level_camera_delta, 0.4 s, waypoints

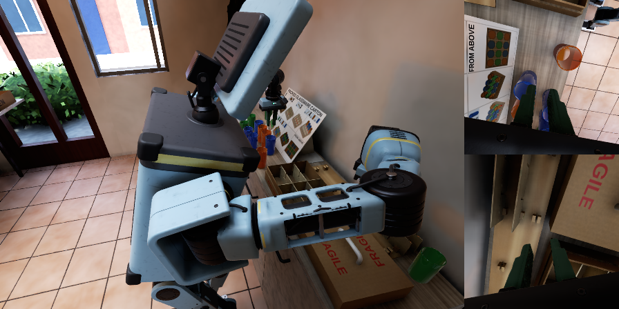R 424 542 561, 1 100 0, -76 1 -65, 26. L 170 472 965, 0 100 0, -98 0 -19, 18. Base. Camera 689, -2 56 83, 100 3 0

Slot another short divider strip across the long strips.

R573504437500554500500 L500500500 B500500500
